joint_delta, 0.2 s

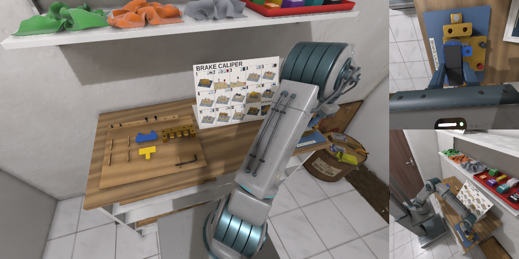R joints 42 34 -25 86 15 64 -160, 348 -480 104, 0 0 -100, 100 0 0, 35. Torso joints 462. Base. Head -15 49. Camera -1 129 611, 64 -17 -75, -26 -96 0

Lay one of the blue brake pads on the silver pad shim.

R501503502505501492499465 B500500500 E501500
